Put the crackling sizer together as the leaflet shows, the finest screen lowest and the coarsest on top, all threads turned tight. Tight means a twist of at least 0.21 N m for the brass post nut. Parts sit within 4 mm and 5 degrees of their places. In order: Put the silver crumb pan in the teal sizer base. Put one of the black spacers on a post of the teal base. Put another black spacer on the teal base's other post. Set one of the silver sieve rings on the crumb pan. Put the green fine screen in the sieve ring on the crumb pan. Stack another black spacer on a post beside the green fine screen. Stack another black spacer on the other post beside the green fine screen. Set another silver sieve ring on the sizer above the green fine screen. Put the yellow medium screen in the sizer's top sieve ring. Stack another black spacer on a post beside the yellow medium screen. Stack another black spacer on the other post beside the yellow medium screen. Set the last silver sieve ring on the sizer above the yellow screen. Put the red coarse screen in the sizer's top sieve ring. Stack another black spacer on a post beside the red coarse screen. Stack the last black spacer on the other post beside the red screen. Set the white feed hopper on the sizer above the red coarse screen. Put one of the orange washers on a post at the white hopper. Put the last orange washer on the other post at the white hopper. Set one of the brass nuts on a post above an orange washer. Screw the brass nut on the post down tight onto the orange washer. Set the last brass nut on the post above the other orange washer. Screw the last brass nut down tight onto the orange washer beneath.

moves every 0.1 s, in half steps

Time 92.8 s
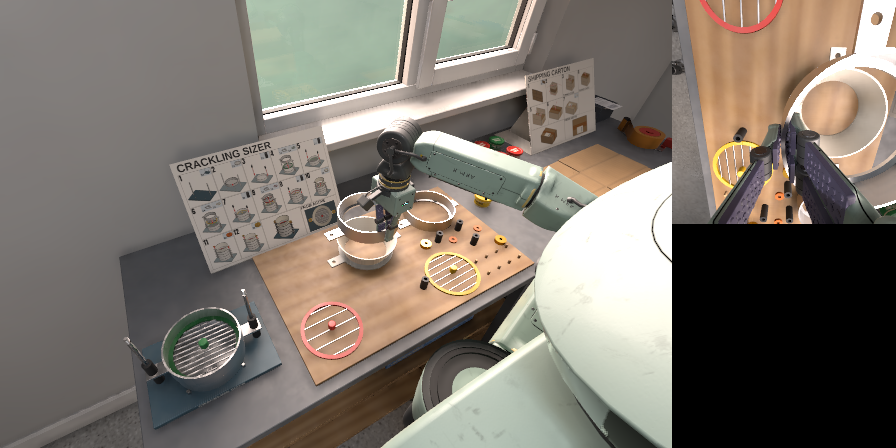C543 R534642392501600501448500585006e609593343

R412470429
R413470430
R412470429e456482531
R414472432e450494540
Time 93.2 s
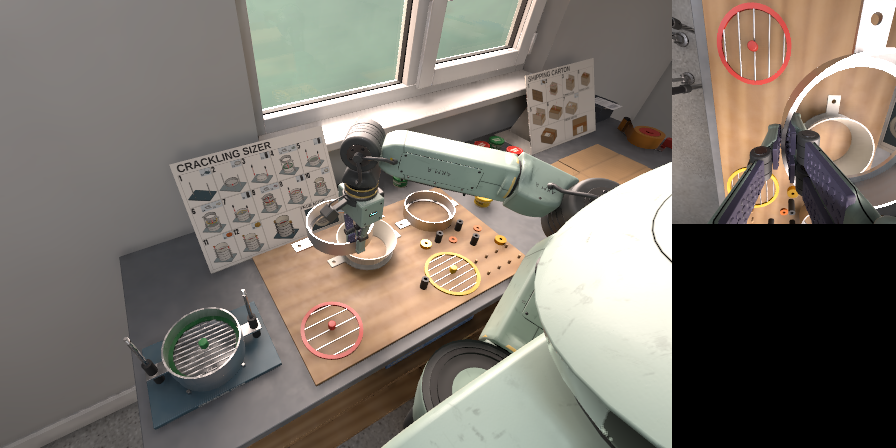C543 R516636377501600501448500585006e600587348

R412470429
R412470429e433488540
R412472429e425494543
R414474432e420490537
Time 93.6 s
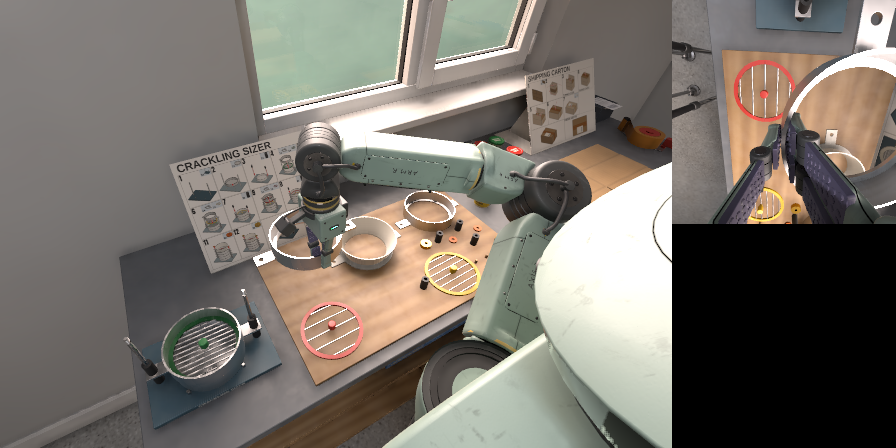C543 R498630362501600501448500585006e586585357

R413474430e412494539
R411476427e405496536
R412482429e396504535
R413488430e397496522
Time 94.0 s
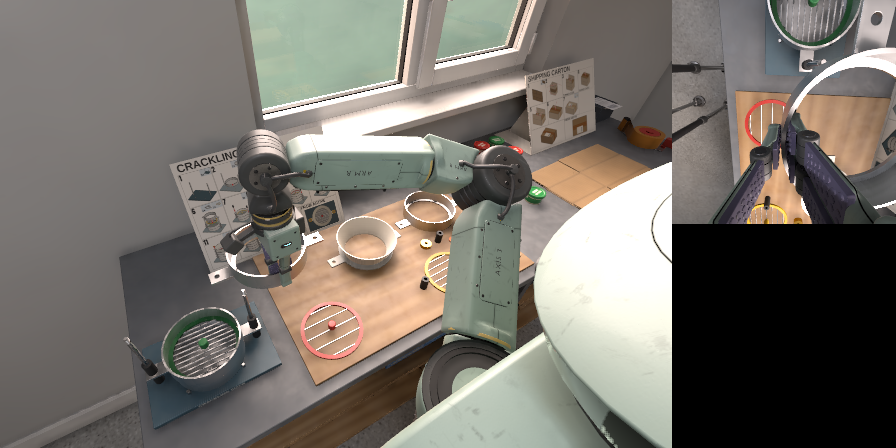C543 R480626348501600500448500585006e566583364

R411494427e390498517
R411498427e387504512
R415502429
R417508432e396508498
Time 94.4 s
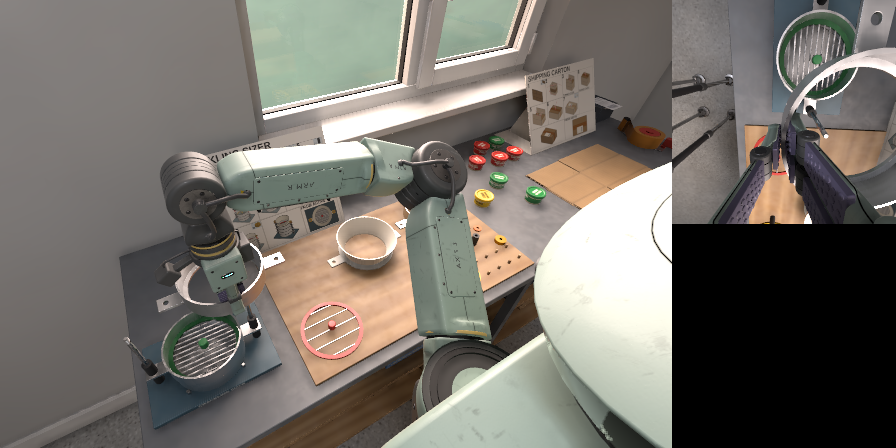C543 R461625332501600500448500585006e542583366

R423516437500500503500e400520497
R440520453e426518495
R462518469
R482510486
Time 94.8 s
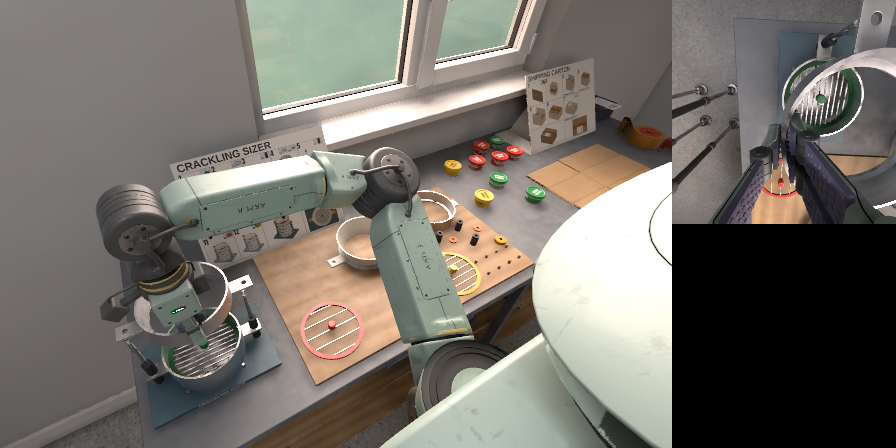C543 R448629322501600500448501585006e525586365

hold
hold
hold
hold
hold
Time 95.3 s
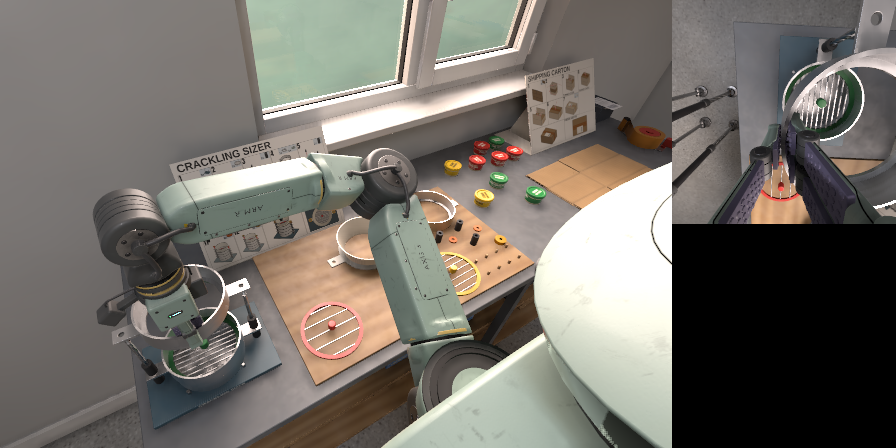C543 R447629321500600500448501585006e525586365

R502498499504500502500
R502500499507500502500
R502508499
R500518500
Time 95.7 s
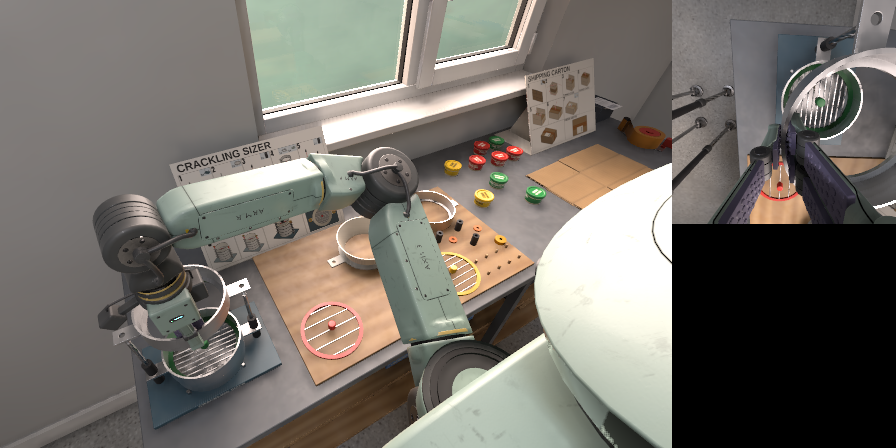C543 R448631321499600502448498585006e525585365

R500530500
R500542500
R500562500
R500576500
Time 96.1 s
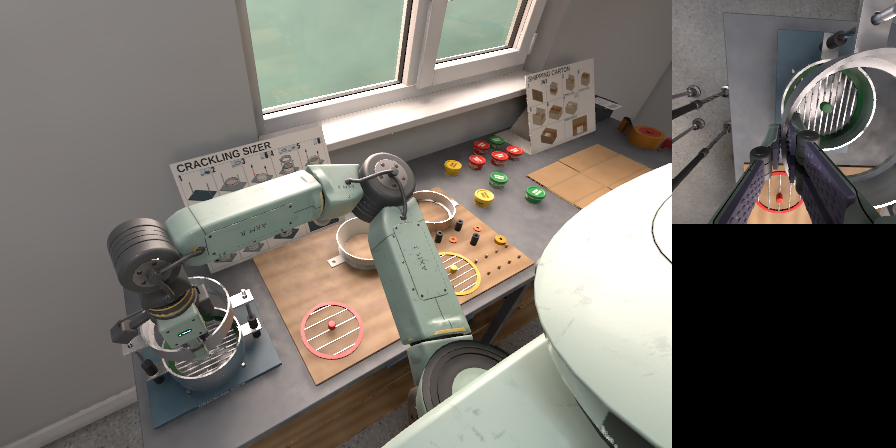C543 R448642321500600502448498585006e525589366

R500582500
R500572500
R502554499
R500534500
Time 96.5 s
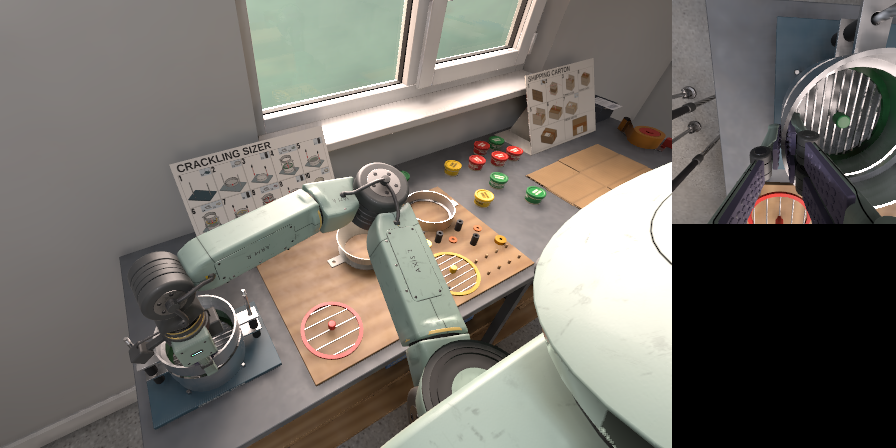C543 R448656321499600502448498585006e524595369

R500516500
hold
hold
hold
R500500500500500500513
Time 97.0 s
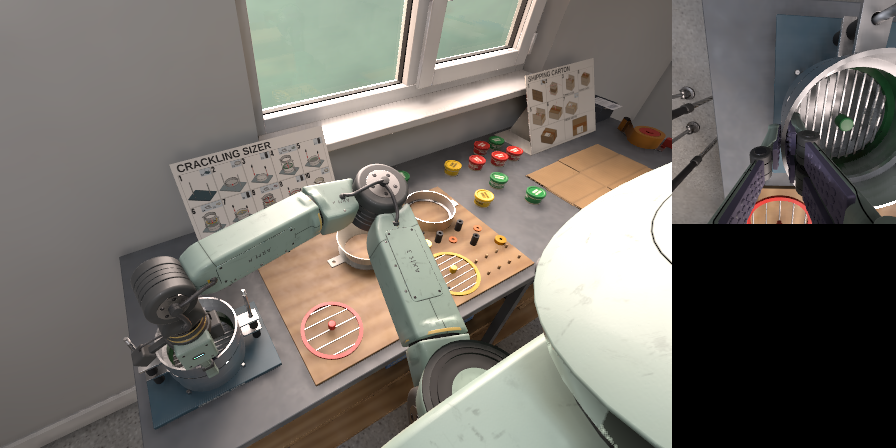C543 R448657321499600502448498585006e524596369

hold
hold
hold
hold
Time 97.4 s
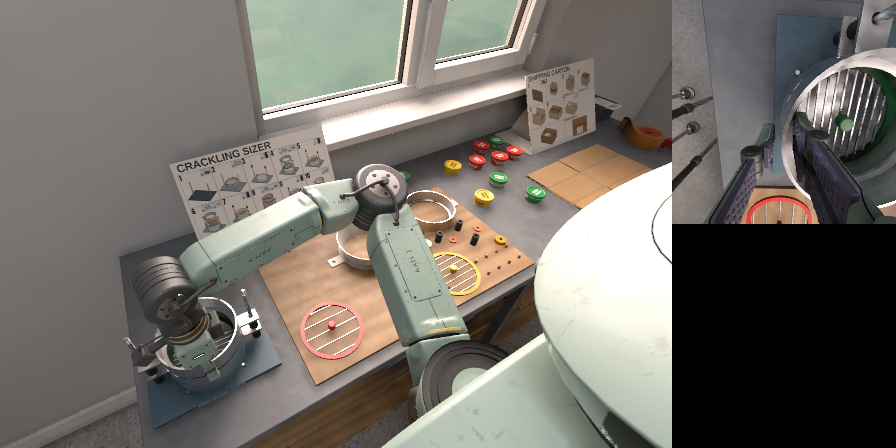C543 R448657321499600502448498585019e524596369

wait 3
R500490500
R500472500
R507454502
R519446508500498500500
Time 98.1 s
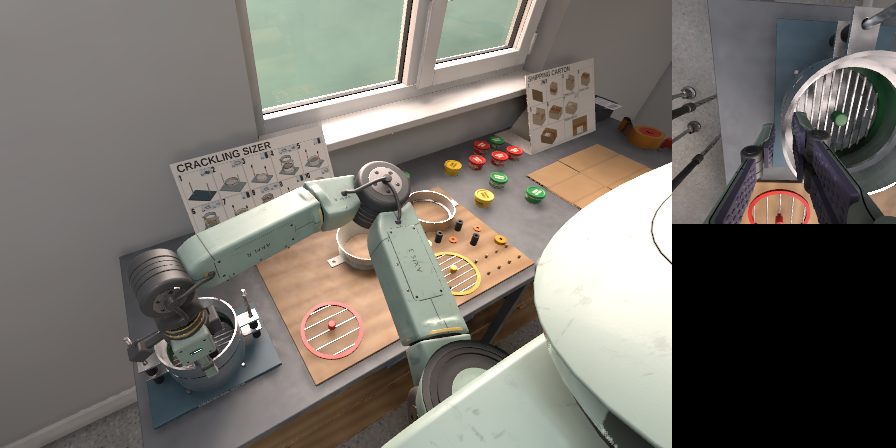C543 R448653321499600502448498585019e525594368

R537448520
R564458535499496498500
R584476545499494498500
R595492551499494498500
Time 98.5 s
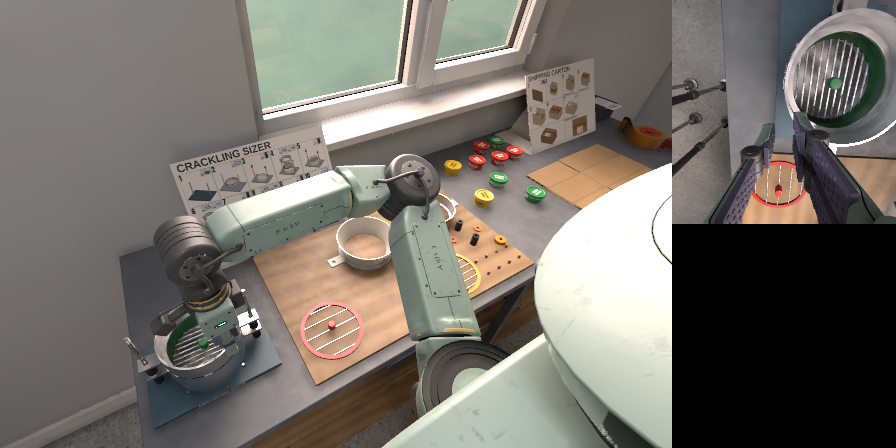C543 R460643327499600502445498584019e539592370

R598504551499494498500e611534512
R595512551499494498500
R598518554500494497500
R598518554500494497500e623522481
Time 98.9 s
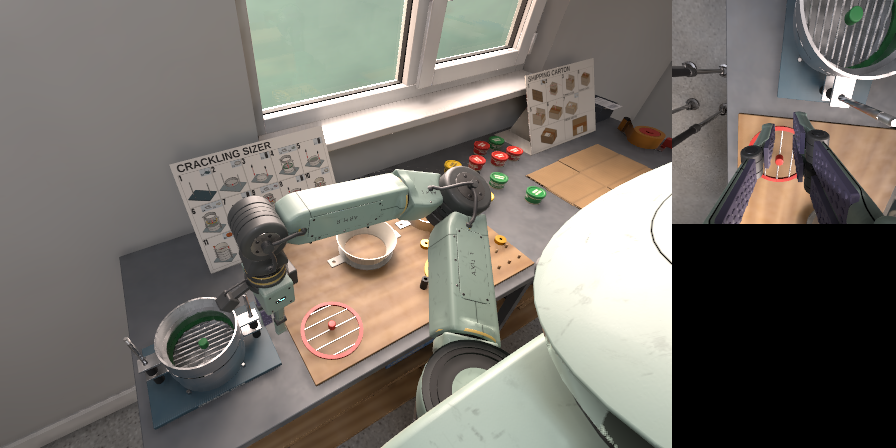C543 R480645338499600502442498581019e563600371

R595518551499494498500e624508465
R598518551499494498500e624510455
R597518553500494497500e619506446
R597518553502494499500e612514439
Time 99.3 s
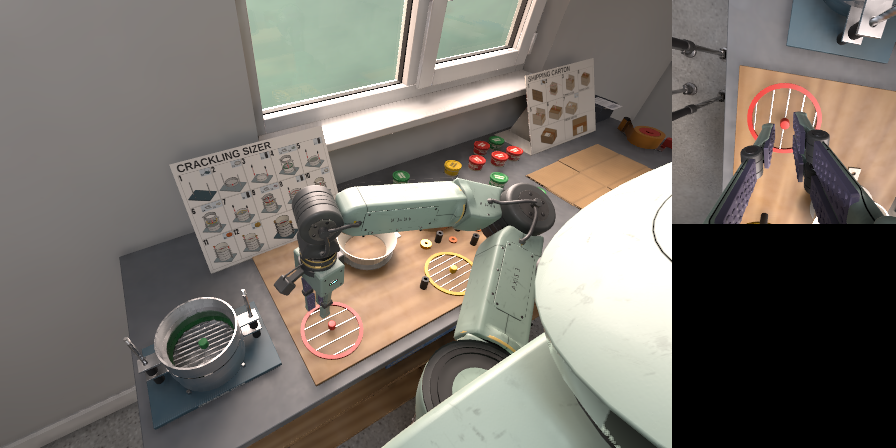C543 R498648348499600501439499579019e589602362

R597516553502494499500e602522436
R595516551499494498500e592510429
R598518554499494498500e585510424
R597516553500494497500e572514429
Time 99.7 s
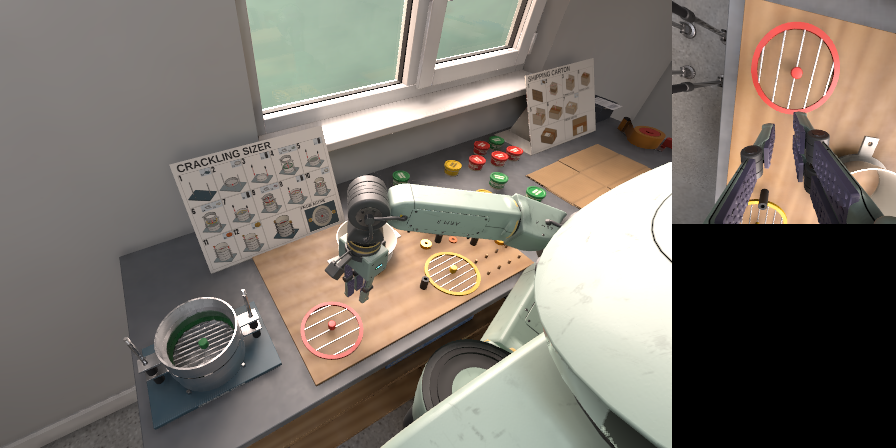C543 R521652361499600501435499576019e610606347

R595516551500494497500e564502425
R595516551500494500500e557504425
R595516551500494500500e547518435
R597516553502494499500
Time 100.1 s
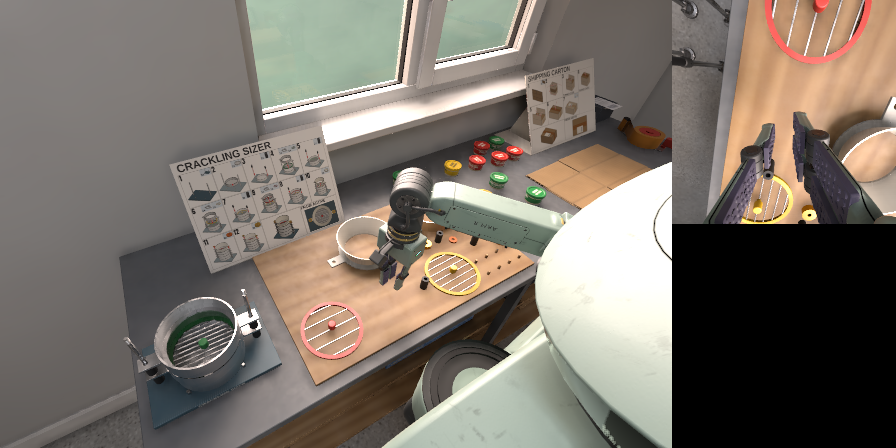C543 R541655371499600500432499573019e622609332

R597518553500494497500
R597516553500494497500e525492449
R595516551500494497500e520482453
R597516553502494499500e515498464
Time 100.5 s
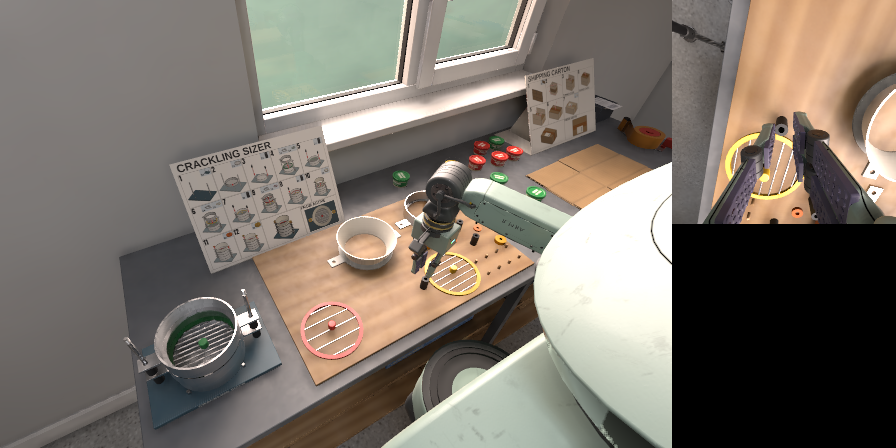C543 R562659382500600500428500570019e628610321

R591516552500494500500
R591516552500494500500
R576514541502496499500
R557510530
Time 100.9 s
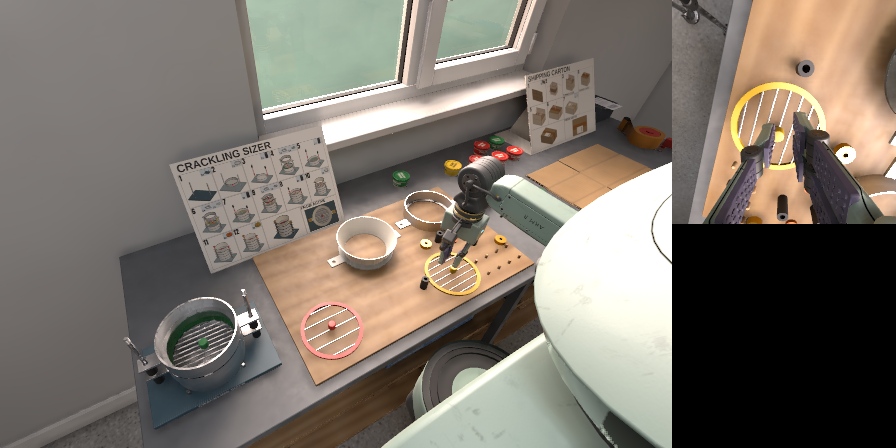C543 R580662392499600500426500567019e630613318

R532506519500498497500
hold
R501500502
hold
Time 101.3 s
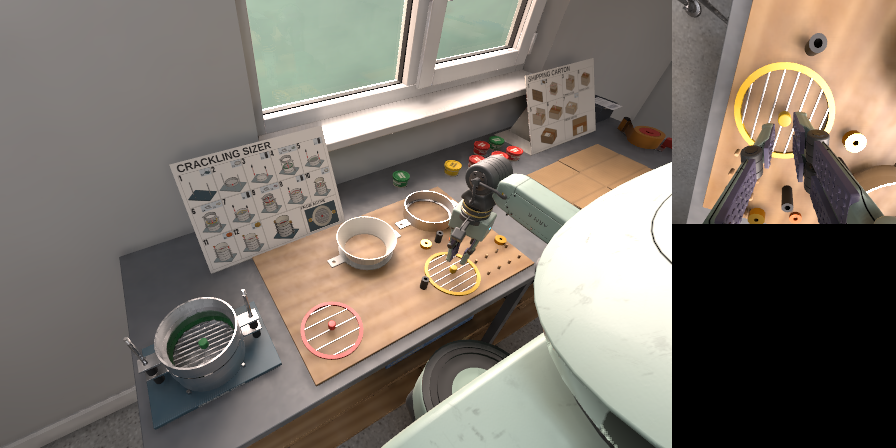C543 R585663395500600499425500566019e630614318

hold
hold
R498514501501500502515
R500528500
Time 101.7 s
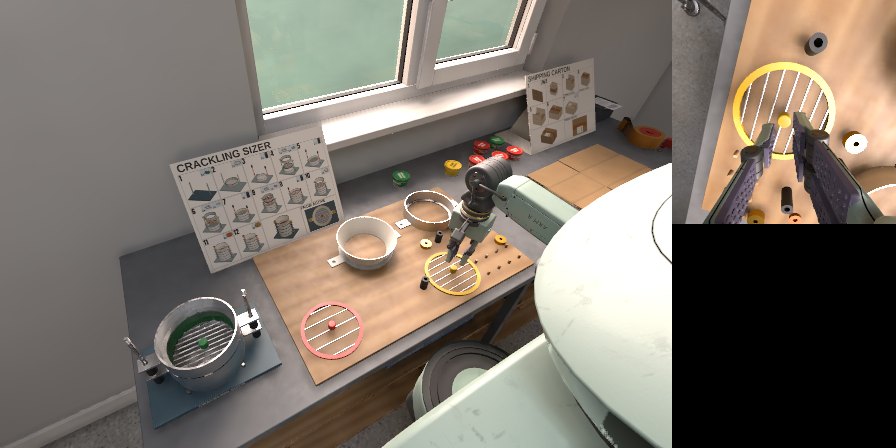C543 R584665395500600500425500566020e630614317

R500540500
R500544500
R500540500
R500532500
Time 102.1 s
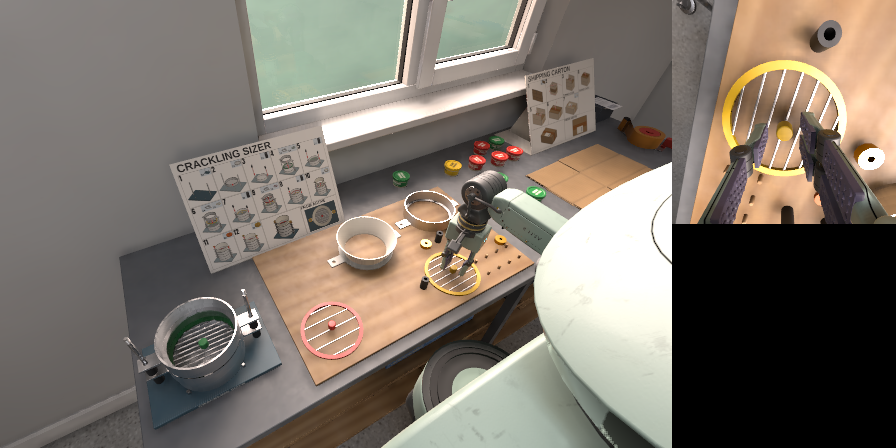C543 R585673395500600500425500566034e631618317

R500516500
R500506500
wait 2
R500500500500500500474
hold
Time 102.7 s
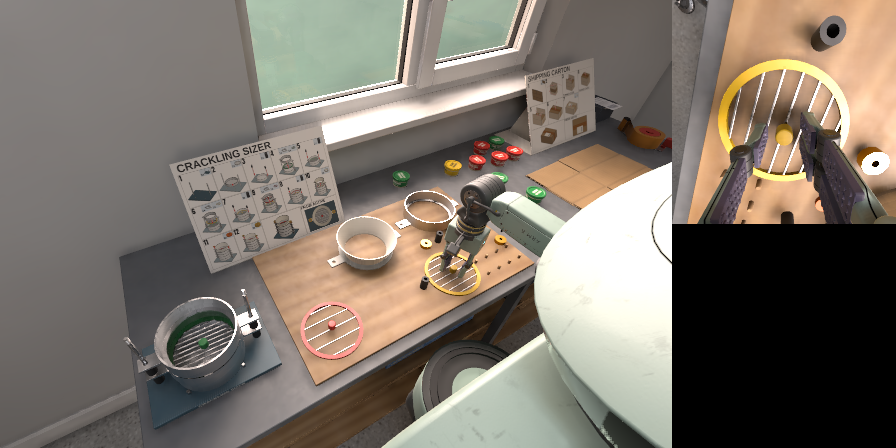C543 R584675395500600500425500566034e631620317

hold
hold
hold
hold
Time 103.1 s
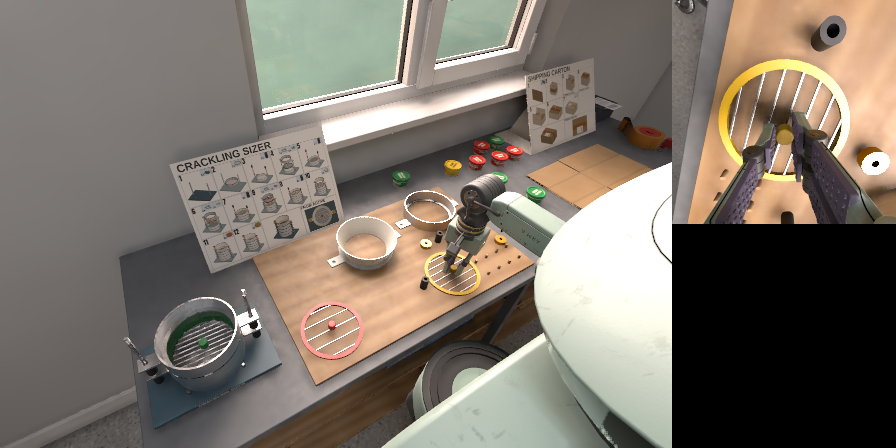C543 R584675395500600500425500566016e631620317

hold
hold
hold
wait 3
R500490500
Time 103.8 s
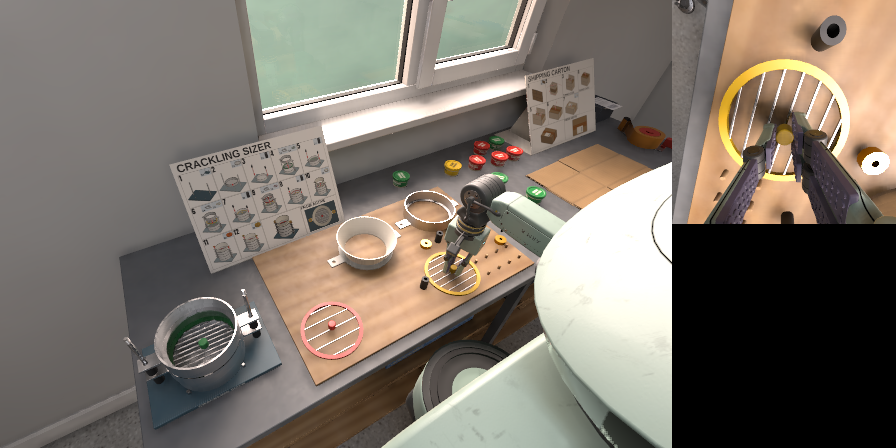C543 R584675395500600500425500566016e631620317

R500470500
R496450498
R489436496
R466434488
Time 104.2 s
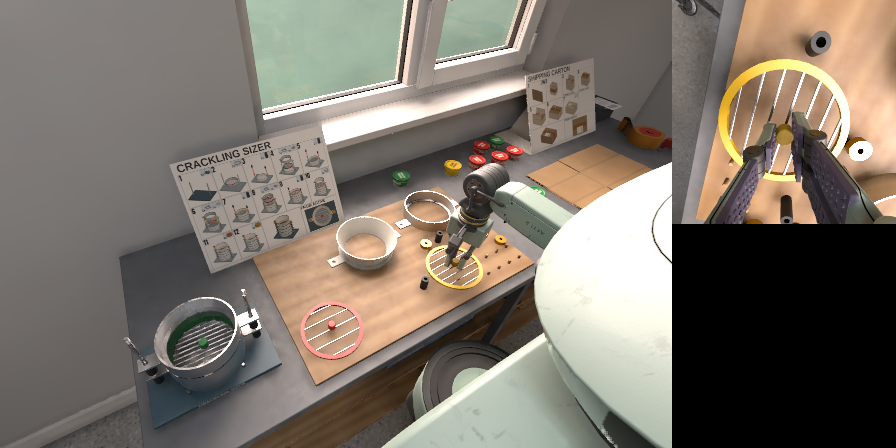C543 R584666394500600500425499566016e630615317

R436440475
R412452466
R404458462
R400462460500502500500
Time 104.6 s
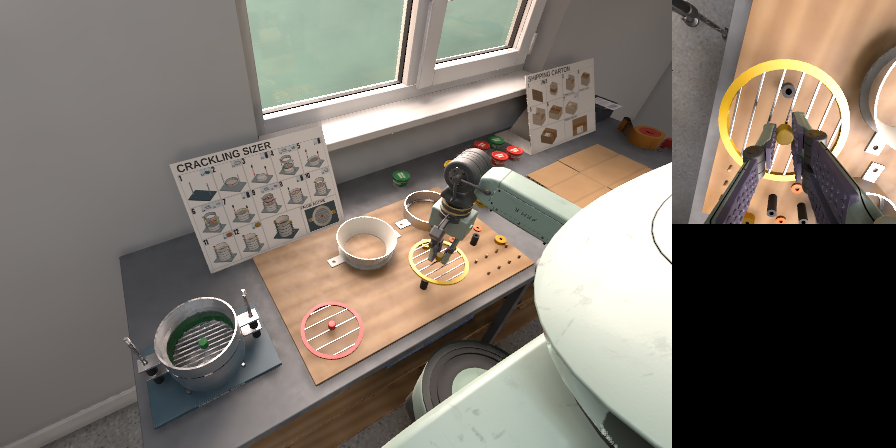C543 R568655388500600501425500566016e628608321

R397464459
R394464459
R396464461
R398464461
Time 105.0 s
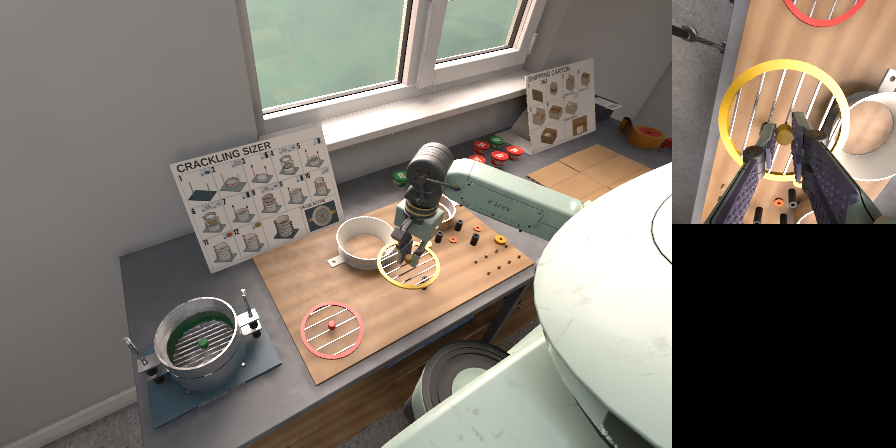C543 R549648380501600501426500567016e621600330

R396462461
R398464461498502501500
R396462461
R398464461
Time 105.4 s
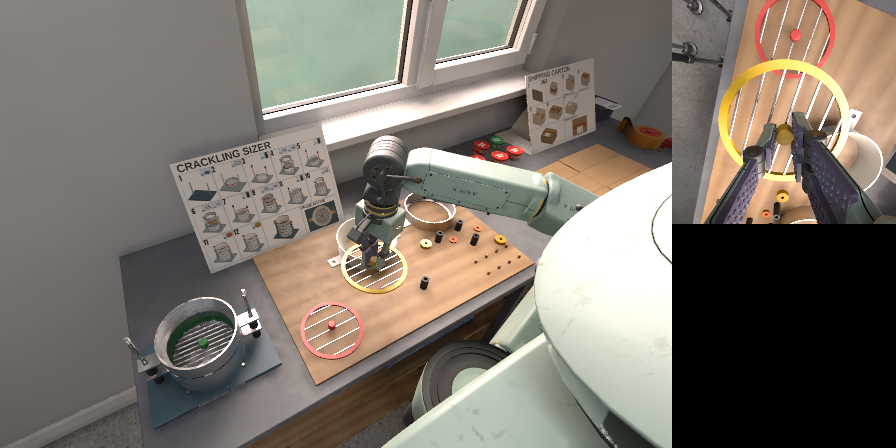C543 R525640371501600500426500568016e609591342

R396462461e425470556
R397462459e418482561
R398464461e412482556
R398464461e405490556
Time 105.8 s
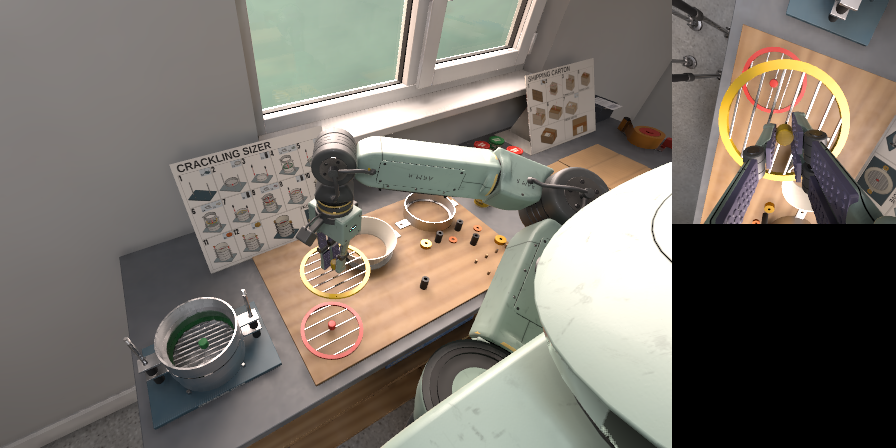C543 R503632363501600500426500568016e592585353

R397464459e399486548
R397468459e395490543
R394472459e389494538
R396480461501502502500e389494528
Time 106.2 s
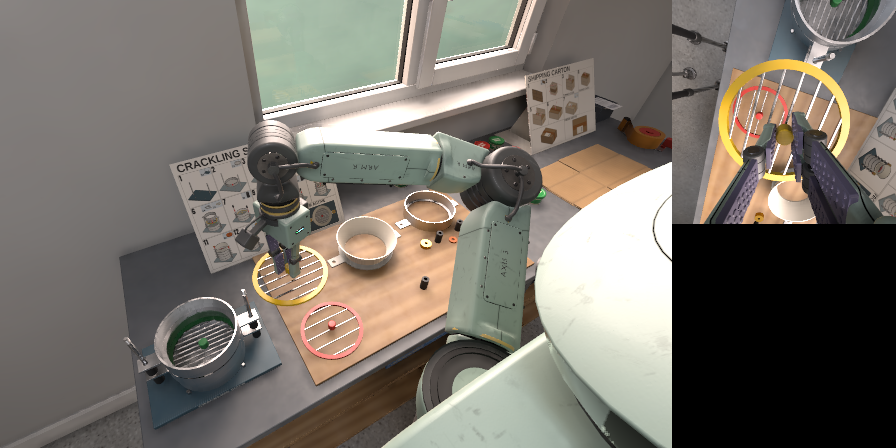C543 R481625354501600500426500568016e569583363

R394488459e382506526
R393496457e383506517
R392502459498500501500
R392504459
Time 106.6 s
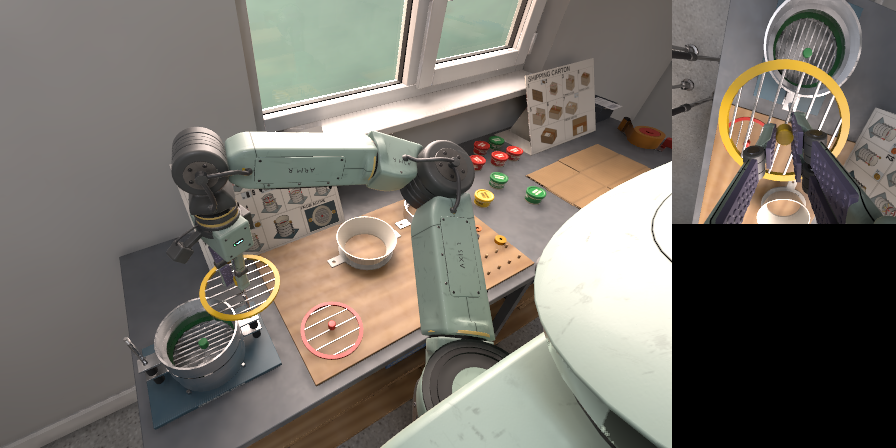C543 R459623345501600500427501568016e544582366

R394508459e390510493
R409520465e403530497
R431536474501502502500e429532498
R458544484
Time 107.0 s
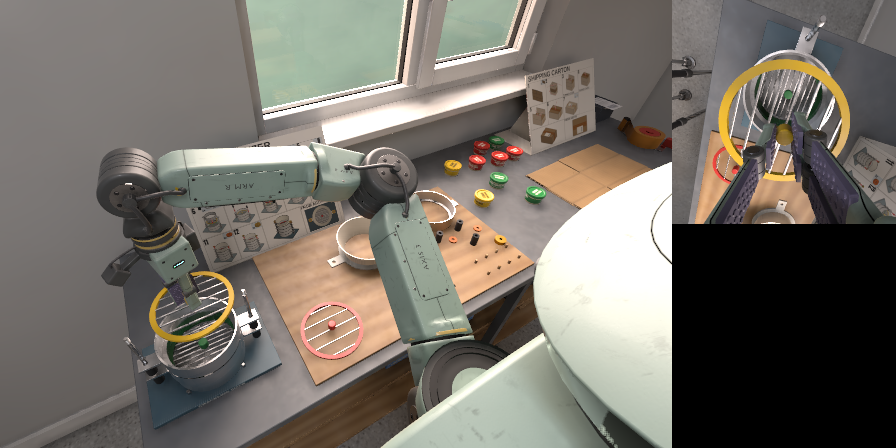C543 R440628338501600500427501569016e523586365

R484544495
R498536501
R501518502
hold
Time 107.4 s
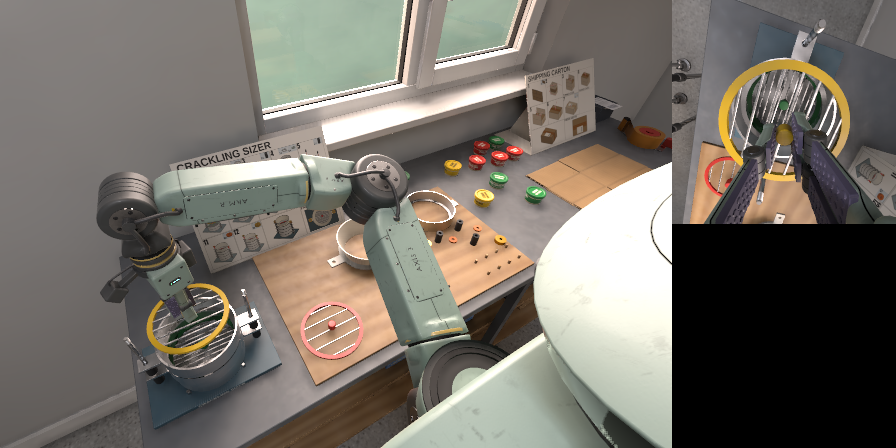C543 R438635337500600500428500569016e522589366

hold
hold
hold
R500518500
R500538500
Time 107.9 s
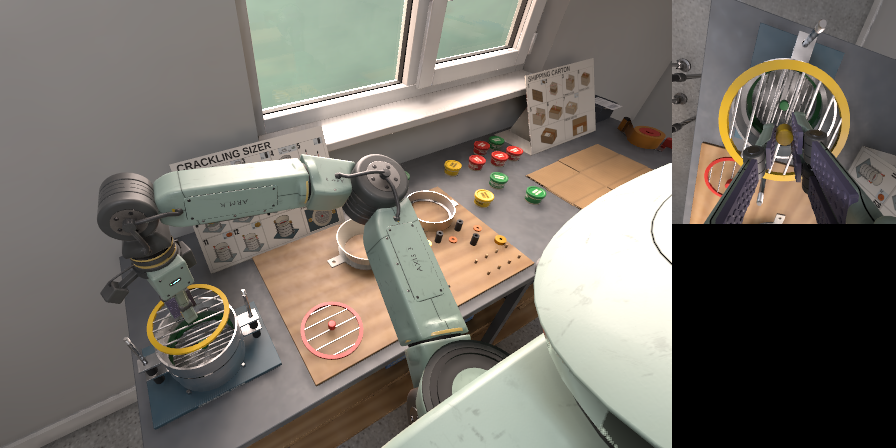C543 R438636337500600500428500569016e522590366

R500546500
R498540501
R500532500
R500528500
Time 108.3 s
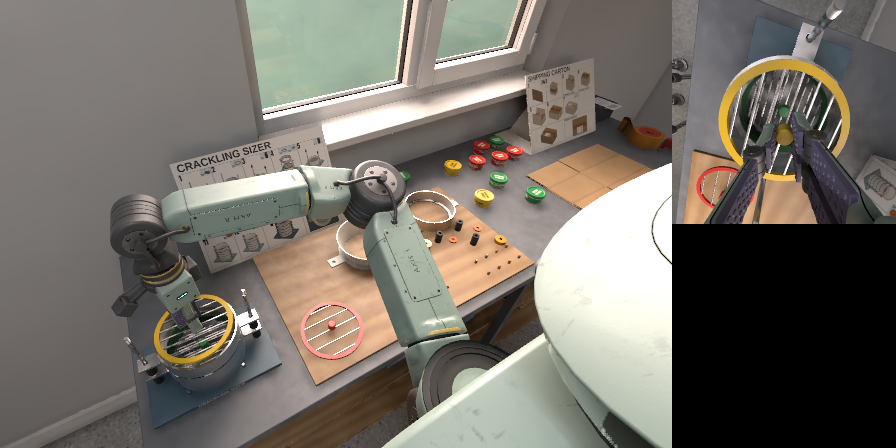C543 R438645337500600500428500569016e522594367

R500532500
R500542500
R500542500
R500534500
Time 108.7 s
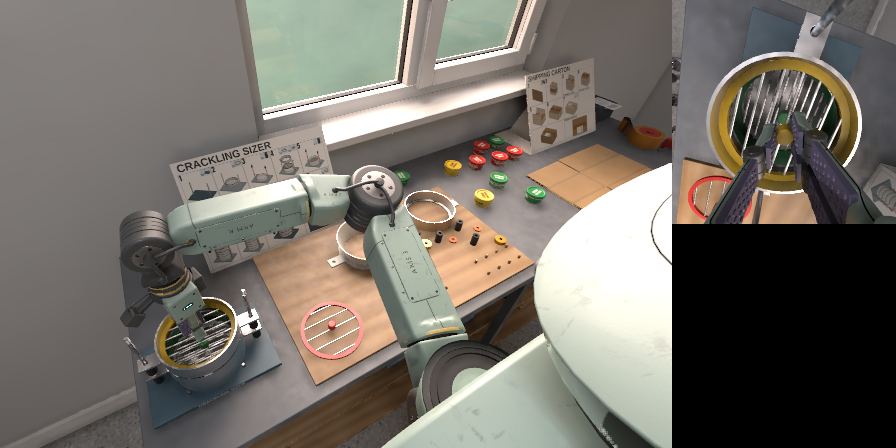C543 R438652337500600500428500569016e522597369

R500518500
R500506500
hold
hold
R500502500500500500511
